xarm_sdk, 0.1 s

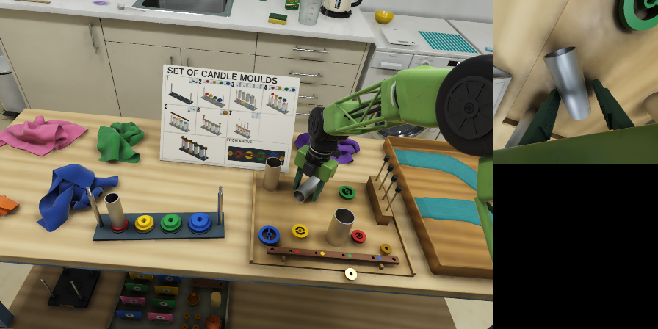R 941 -115 18, -6 11 -99, -90 -43 0, 58. Base. Camera 415 380 760, 64 -35 -68, -41 -91 8
arm.set_servo_cartesian([941.5, -114.7, 18.2, 179.8, 7.2, -64.8])
arm.set_gripper_position(472)
base.move(0.0, 0.0, 0.0)

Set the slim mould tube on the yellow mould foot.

arm.set_servo_cartesian([942.5, -118.0, 18.9, 180.0, 14.4, -64.8])
base.move(0.0, 0.1, 0.0)
